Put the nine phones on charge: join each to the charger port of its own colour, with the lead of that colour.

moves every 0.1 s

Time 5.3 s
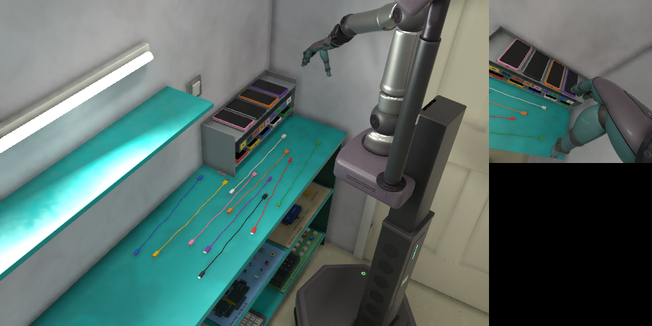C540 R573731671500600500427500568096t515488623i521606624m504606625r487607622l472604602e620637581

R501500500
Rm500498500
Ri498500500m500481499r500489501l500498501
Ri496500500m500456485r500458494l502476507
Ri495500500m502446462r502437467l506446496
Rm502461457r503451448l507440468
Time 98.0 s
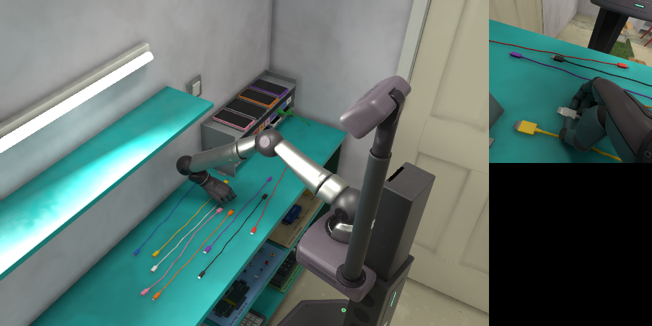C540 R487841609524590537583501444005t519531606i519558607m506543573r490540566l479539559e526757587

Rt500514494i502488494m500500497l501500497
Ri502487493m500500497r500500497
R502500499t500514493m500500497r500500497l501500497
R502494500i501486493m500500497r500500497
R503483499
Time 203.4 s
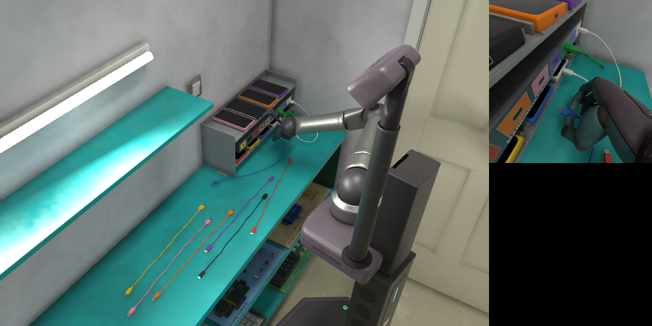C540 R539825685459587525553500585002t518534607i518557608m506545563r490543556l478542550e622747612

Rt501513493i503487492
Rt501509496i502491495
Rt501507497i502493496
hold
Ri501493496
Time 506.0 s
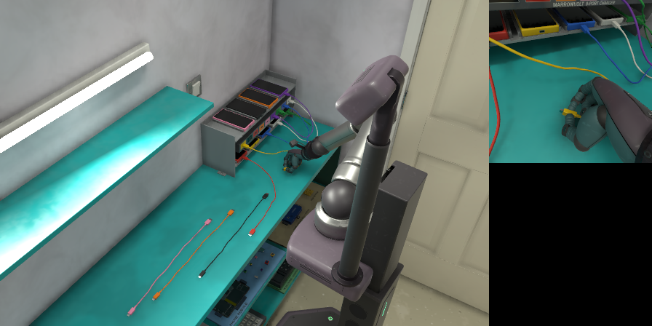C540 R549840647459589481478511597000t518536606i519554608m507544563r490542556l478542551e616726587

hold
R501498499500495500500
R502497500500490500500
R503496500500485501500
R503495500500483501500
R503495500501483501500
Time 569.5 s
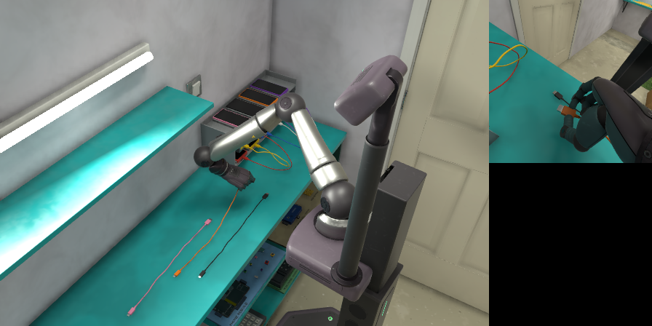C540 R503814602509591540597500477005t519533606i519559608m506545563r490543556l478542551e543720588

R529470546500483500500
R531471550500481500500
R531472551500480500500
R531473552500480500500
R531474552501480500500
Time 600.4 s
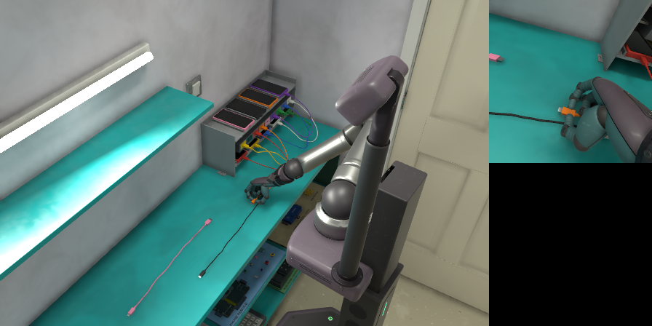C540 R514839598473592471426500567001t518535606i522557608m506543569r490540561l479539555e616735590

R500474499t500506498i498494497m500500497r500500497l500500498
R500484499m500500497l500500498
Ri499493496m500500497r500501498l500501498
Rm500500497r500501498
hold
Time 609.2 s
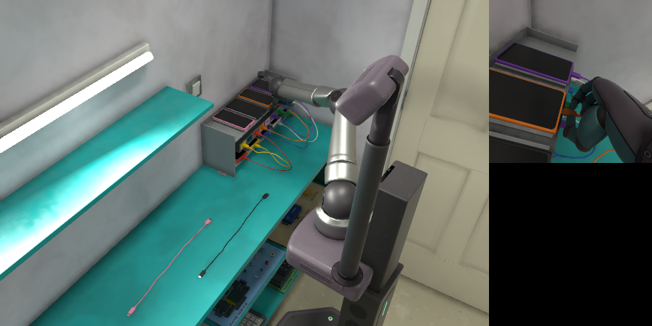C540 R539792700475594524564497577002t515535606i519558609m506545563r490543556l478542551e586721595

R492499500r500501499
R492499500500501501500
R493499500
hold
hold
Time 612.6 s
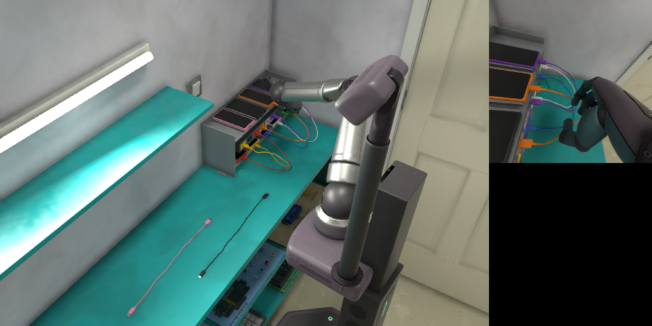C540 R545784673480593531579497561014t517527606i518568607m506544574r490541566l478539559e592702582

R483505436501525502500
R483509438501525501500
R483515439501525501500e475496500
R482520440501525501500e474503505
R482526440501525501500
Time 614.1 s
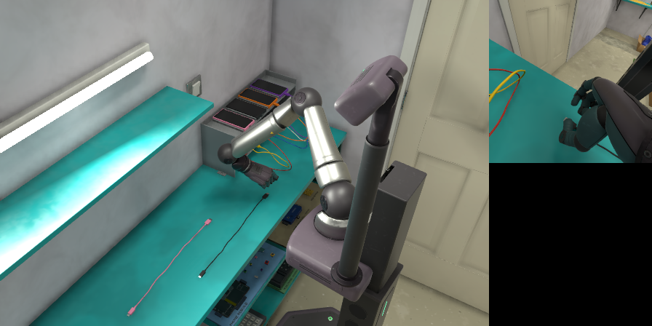C540 R523822609516590541594499465014t517527606i518568607m506544574r490541566l478539559e555718592

R488536462501519501500
R492525474501513501500
hold
hold
R500500498499501500500
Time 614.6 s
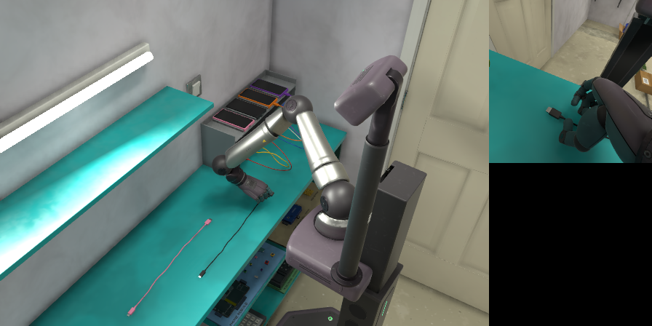C540 R521830601521590539588500452014t517527606i518568607m506544574r490541566l478539559e548727593

R501500499
hold
hold
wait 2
R501500501
hold
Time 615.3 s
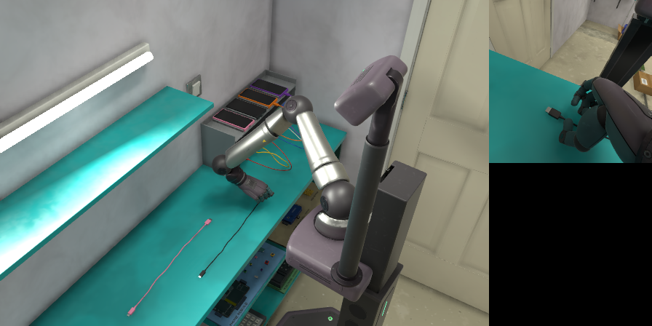C540 R521831601521590538588500452014t517527606i518568607m506544574r490541566l478539559e549727593

hold
hold
hold
R506506504
R510512509
R514517513
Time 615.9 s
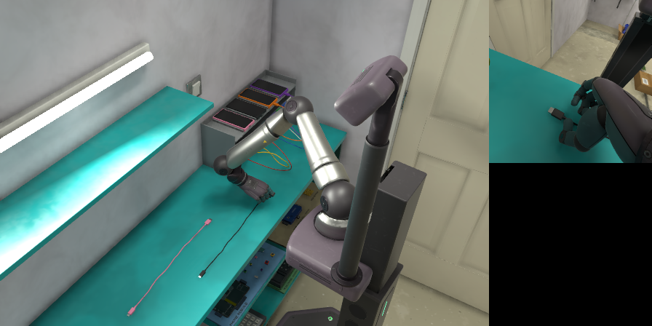C540 R523833602521590538588500452014t517527606i518568607m506544574r490541566l478539559e549728594

R513519513500499500500
R510519510
R506519506
R503516502
R501512500
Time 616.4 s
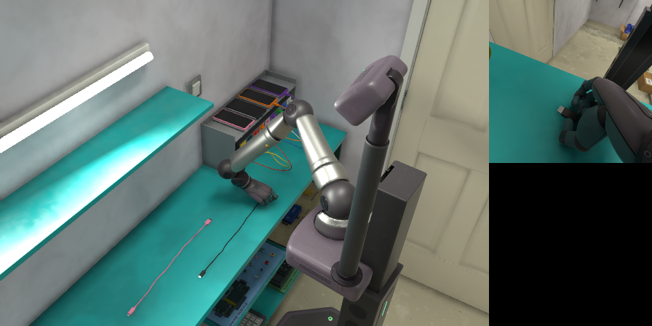C540 R526840606521590538588500453014t517527606i518568607m506544574r490541566l478539559e550732595

R501508499
hold
Rt499499501
Ri499500501
Rt500504501i500496501
hold
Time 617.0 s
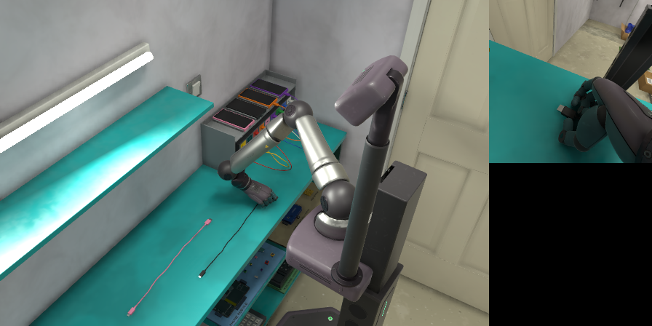C540 R526841606521590539588500453012t518528606i518566607m506544574r490541566l478539559e549733596

Ri501496501
Ri500495500
Rt499502500
Rt499498500i500495500
hold
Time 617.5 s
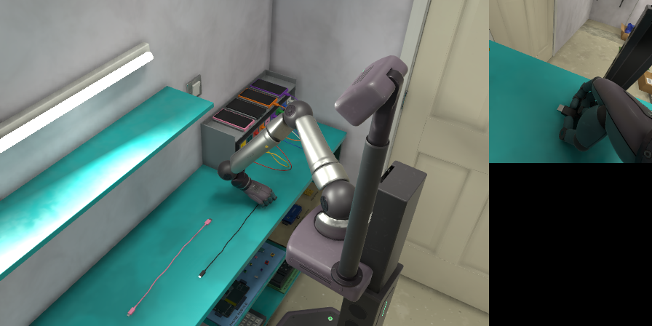C540 R526841606521590539588500453007t518530605i518560607m506544574r490541566l478539559e549733596

Rt499497501i500496501
R500502500i500496501
Rt499501500i500499500
Rt500507498i501495497m500500498r500500498l501500498
Rt500512496i502491495m500500497r500500497
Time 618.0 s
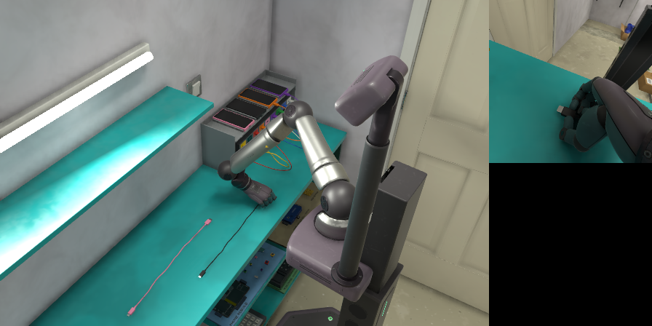C540 R526841606521590539588500453005t519531605i519558607m506544573r490541565l479539558e549734596

R500499499t500512495i502489494m500500497r500500497l501500497
R501495499t500512494i502486493m500500497r500500497
R501487499t501513494m500500497r500500497l500500498
R501475500t500510495i501487493m500500497r500500497l500500498
R501472499t501506497i496491495m500500497r500500497l500500498
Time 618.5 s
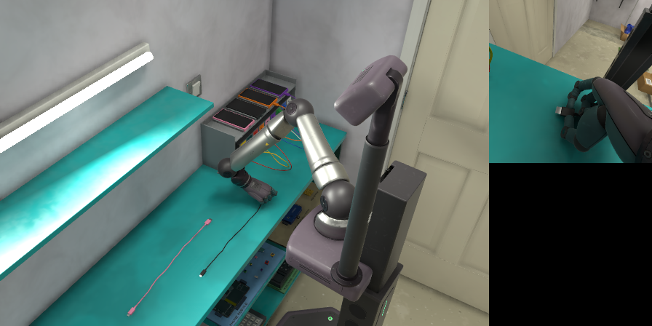C540 R526837606521590538588500453004t517533606i522558609m506544568r490540560l479539555e550731595

R501479499t501504497i496493495m500500497r500500497l500501498
Rm500500497l500501498
Rm500500497r500501498l500501498
Ri502492496m500501498
hold
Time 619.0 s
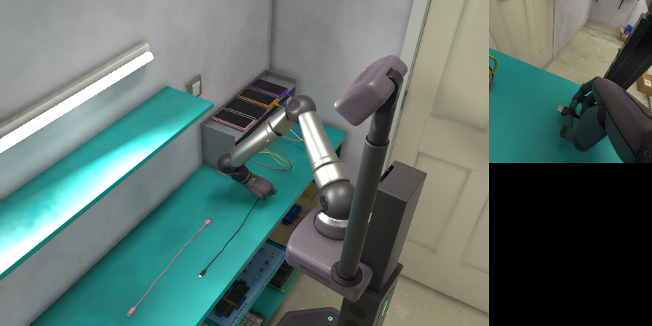C540 R526833606521590538588500453004t519533606i519559608m506544563r491541557l478541552e551727594

Rm500501499r499501499l500501499
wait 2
Rr500501499
R501499500
R502488502501495500500
R504472506502488500500e510477494
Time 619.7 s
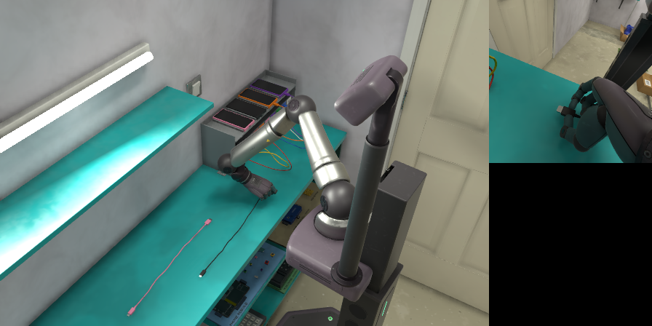C540 R526833606521590539588500453005t519533606i519559608m506545563r490543556l478542551e551727594

R505457509502481500500e515463489
R506449512502478500500e519457486
R506449514502476499500e520456483
R506451517503476499500e522458481
R505457520502476499500
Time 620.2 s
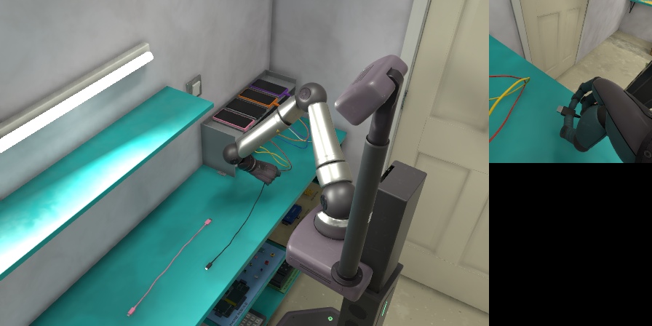C540 R527815611509589545598500481005t519533606i519559608m506545563r490543556l478542551e559711589

R505465523502476499500
R504472526501475500500
R504477529501475500500
R504479531500475500500
R504481532500475500500
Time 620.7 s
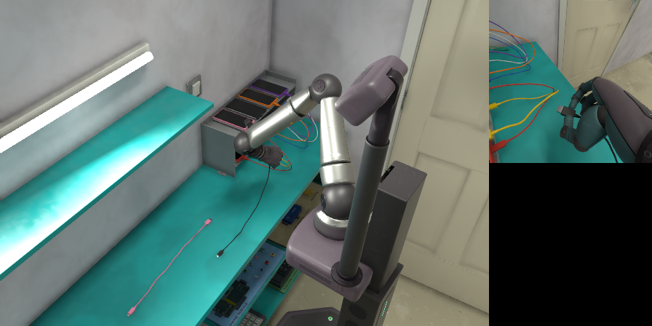C540 R528803622493588547599500515005t519533606i519559608m506545563r490543556l478542551e568700582

R503483533500475500500
R502485533501475500500
R501488532501475500500e526492494
R499493532501475500500t500505498i501491495
R498498532500475500500t500506497i501490494
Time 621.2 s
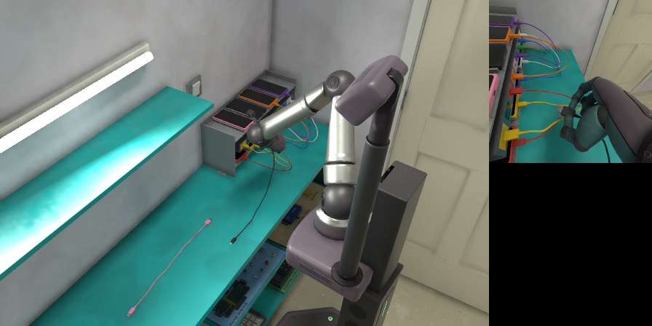C540 R528798635478588542588500547005t519533606i519559608m506545563r490543556l478542551e579695578

R497503532500475500500t501508496i502488493
R495507532500476500500t501510495
R493510530500476501500t501511494i502486491
R490514527501478501500t501512493i501486490
R488518524501480501500
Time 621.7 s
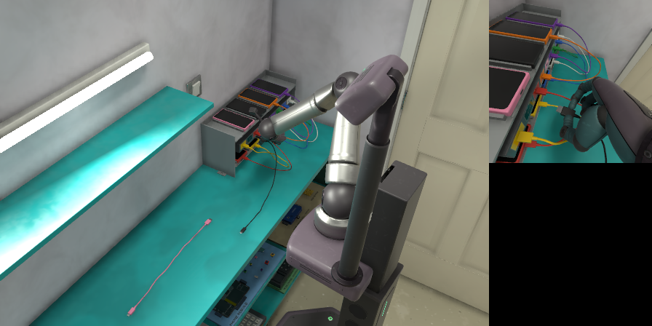C540 R525801647465588532567500574005t519532607i518559608m506545563r490543556l478542551e585698580

R484522520501484500500i503486491
R481525516500487500500e499526520
R484521510500491500500
R490513505t500509495i502488493r500501500
Rt499505497i500492495
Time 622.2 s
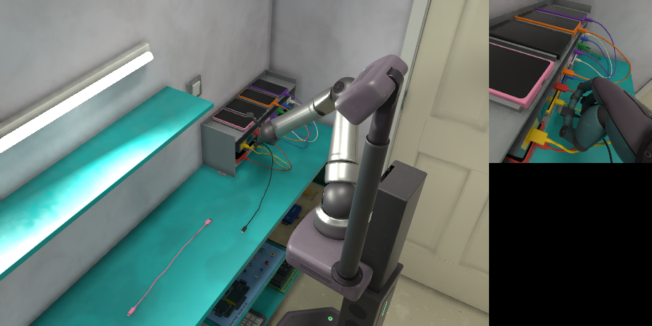C540 R519809654460588525554500584004t519533606i522558608m506545563r490543556l478542551e586706587

Rt499504497
R500499499t500504498
hold
Ri501492496
hold
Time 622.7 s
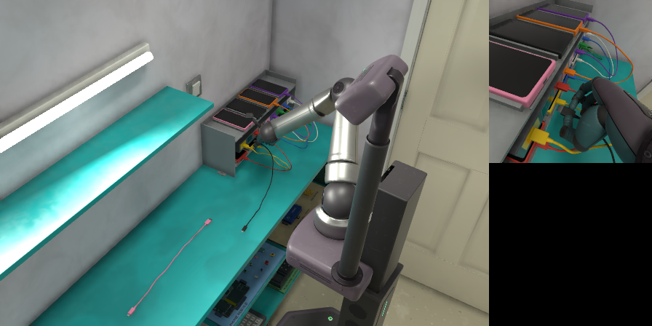C540 R519809654460588525553500585005t519532607i519559608m506545563r490543556l478542551e585706587

hold
R500498498
hold
hold
R500499499
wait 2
R500498503499494501500
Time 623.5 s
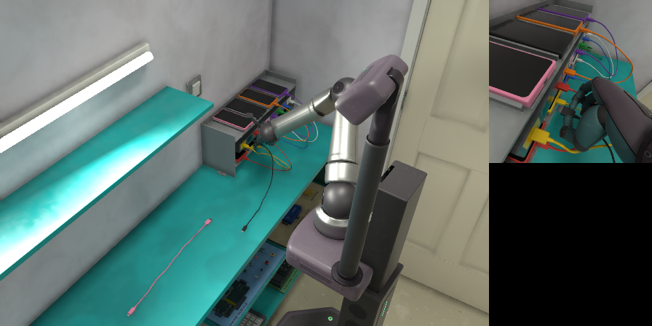C540 R519809654460588525553500585005t519532607i518559608m506545563r490543556l478542551e585706587

R498497506498490501500
R495497508497490501500
R493498507
R492498504499497501500
R493499500
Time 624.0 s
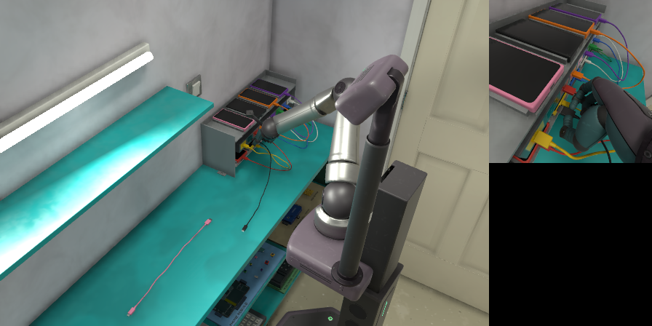C540 R516809656457588519545503589005t519532607i518559608m506545563r490543556l478542551e587706587

hold
hold
hold
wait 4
R500499499
R499499499
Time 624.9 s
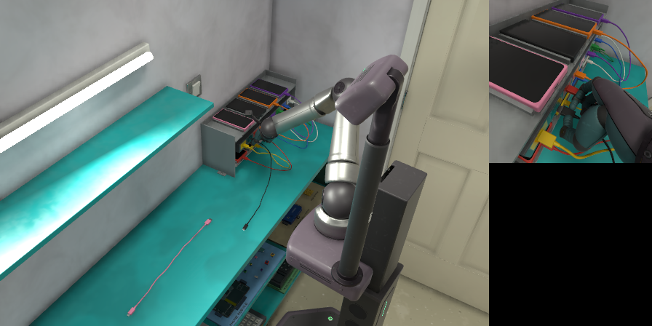C540 R515809656456588519544503590005t519532607i518559608m506545563r490543556l478542551e586706587

R498499500
R497499501
R497499501
R497499500
R498499500500501500500
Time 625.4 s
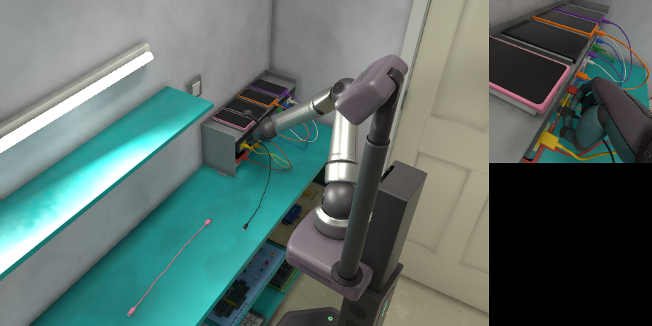C540 R514809657456588519544503590005t519532607i518559608m506545563r490543556l478542551e585707587

Rt499505496i501492495
Rt499507496i502491495
Rt500508495i502489494
Rt500509495i502488493
Rt501511494i503487492
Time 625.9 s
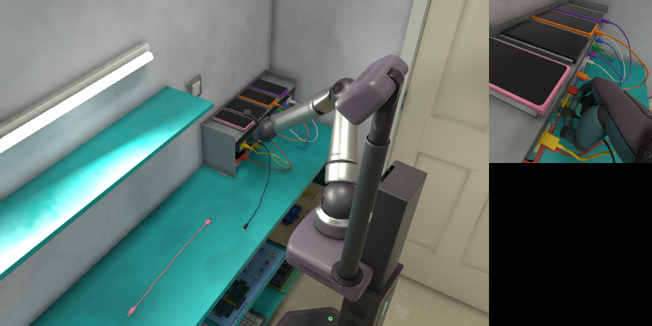C540 R514809657457588519545503589005t519532607i518559608m506545563r490543556l478542551e585707588

Rt500512493i503486491
R499499499499500501500t501520488i504479485m500500501
R497499498498500502500t503526482i502474478
R497499499497501502500t504525483i504475479
R495499500t504525482i505474479m500500499
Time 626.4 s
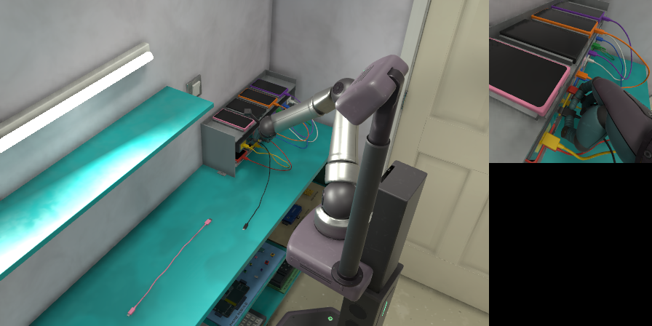C540 R514809657455588517546506589004t517533607i519559608m506545563r490543556l478542551e585707588

R492499501499502501500t505527480i506473477
R490499501
R489499501500502500500
hold
hold
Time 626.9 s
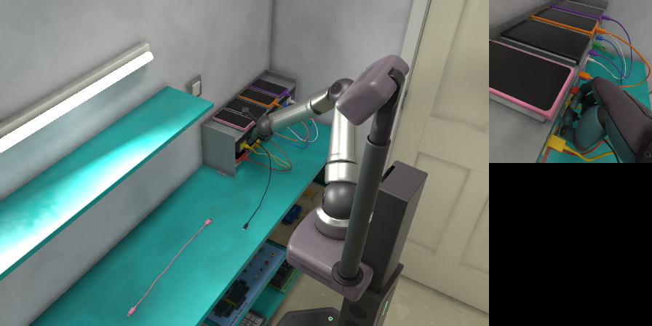C540 R512808658456588518548506587004t520533608i518559608m506545562r490543556l478542551e583708588

hold
Rt502527479i507474479
hold
hold
hold
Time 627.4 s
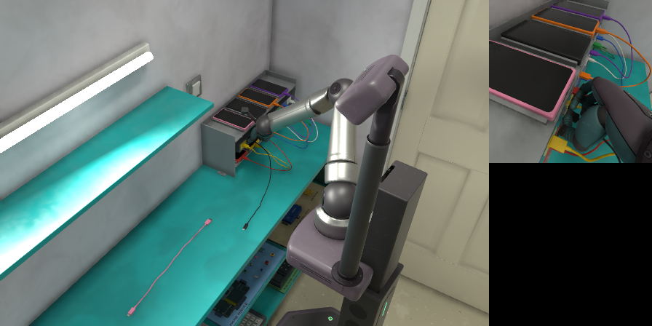C540 R512808658456588518548507587004t520533608i518559607m506545562r490543556l478542551e583708588

hold
hold
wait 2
R498500499498497501500t500520486i504480487
R499499501497496502500t500507497i501493497
R500499501497496502500t500499500i500501500
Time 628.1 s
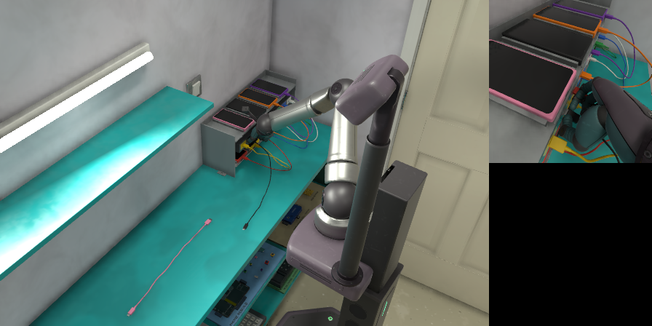C540 R512808658454588515546509588004t520533608i518558608m506545562r490543556l478542551e584708588

Rt500496500i499503500
R500499499499499501500t500495500i499505500
R501499499t500496500m500500501
R501499499t499499499m500499505r500498503l500498504
R502499499i500502500m500499506l500499503
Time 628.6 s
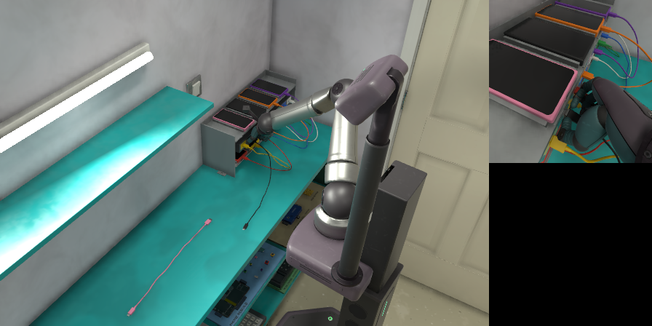C540 R511808658453587513545511589011t520528607i518563607m506544566r490542558l478540553e585708588

R506498496m500499505r500498503l500500503
R512497492501500500500l501500502
R518499488504500498500r500500502e510493494
R519502486506500496500t499500500m500500501r500500502
R514503488506500496500m500500503r500500503l500500502
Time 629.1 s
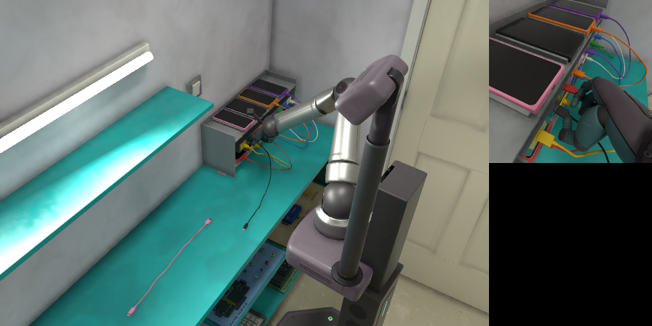C540 R517809655455588517545506589011t519529607i518565607m506544570r490541561l479540556e588706587

R507502493m500500504r500500504
Rr500499503l500500502
Rt499501499m500500502r500500502
Rr500500502
Rt499500500m500500501l500499501
hold
R499501499501504500500
